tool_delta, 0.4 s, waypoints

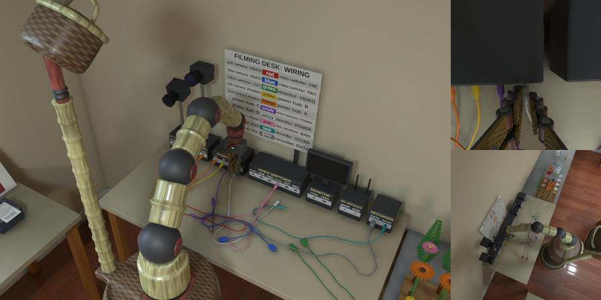R 27 1355 1533, -1 100 -1, 86 0 -52, 11. Base. Camera 2271, -1 63 78, 100 1 0

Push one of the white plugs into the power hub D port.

R501501500500500500489 B500500500
